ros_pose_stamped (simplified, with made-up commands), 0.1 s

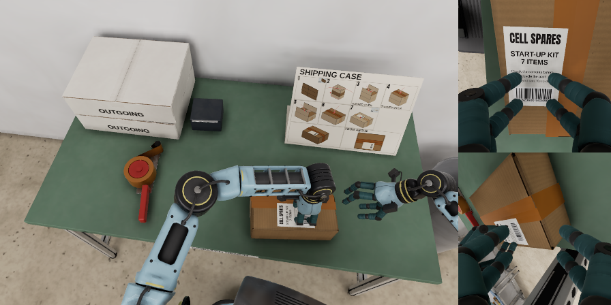R 440 -271 175, 3 63 -78, -34 -73 -60, 57, tips 19 -37 131, 19 36 131, -19 36 131, -19 -37 131. L 418 -123 136, -1 1 -100, 100 5 -1, 30, tips 19 23 131, 19 -23 131, -19 -23 131, -19 23 131. Base. Camera 72 50 1062, 50 6 -86, 8 -100 -2
right_pose: {position: {x: 0.4400, y: -0.2711, z: 0.1745}, orientation: {x: -0.929, y: 0.166, z: 0.044, w: 0.329}}
right_gripper: {position: 0.0567}
right_thumb: {thumb_x: 0.0186, thumb_y: -0.0366, thumb_z: 0.1308}
right_index: {index_x: 0.0186, index_y: 0.0363, index_z: 0.1312}
right_middle: {middle_x: -0.0186, middle_y: 0.0363, middle_z: 0.1312}
right_ring: {ring_x: -0.0186, ring_y: -0.0366, ring_z: 0.1308}
left_pose: {position: {x: 0.4180, y: -0.1226, z: 0.1359}, orientation: {x: -0.690, y: -0.723, z: -0.001, w: 0.006}}
left_gripper: {position: 0.0295}
left_thumb: {thumb_x: 0.0185, thumb_y: 0.0230, thumb_z: 0.1313}
left_index: {index_x: 0.0186, index_y: -0.0227, index_z: 0.1312}
left_middle: {middle_x: -0.0186, middle_y: -0.0226, middle_z: 0.1311}
left_ring: {ring_x: -0.0186, ring_y: 0.0230, ring_z: 0.1312}
base: {forward: 0.0000, left: 0.0000, turn_left: 0.000}

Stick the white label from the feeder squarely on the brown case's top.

right_pose: {position: {x: 0.4551, y: -0.2841, z: 0.1640}, orientation: {x: -0.881, y: 0.351, z: 0.073, w: 0.308}}
right_gripper: {position: 0.0579}
right_thumb: {thumb_x: 0.0186, thumb_y: -0.0372, thumb_z: 0.1306}
right_index: {index_x: 0.0186, index_y: 0.0371, index_z: 0.1312}
right_middle: {middle_x: -0.0186, middle_y: 0.0373, middle_z: 0.1312}
right_ring: {ring_x: -0.0186, ring_y: -0.0374, ring_z: 0.1308}
left_pose: {position: {x: 0.4185, y: -0.1269, z: 0.1183}, orientation: {x: -0.691, y: -0.723, z: -0.001, w: 0.001}}
left_thumb: {thumb_x: 0.0178, thumb_y: 0.0234, thumb_z: 0.1318}
left_index: {index_x: 0.0186, index_y: -0.0230, index_z: 0.1311}
left_middle: {middle_x: -0.0186, middle_y: -0.0232, middle_z: 0.1307}
left_ring: {ring_x: -0.0186, ring_y: 0.0232, ring_z: 0.1312}
base: {forward: 0.0000, left: 0.0002, turn_left: 0.000}
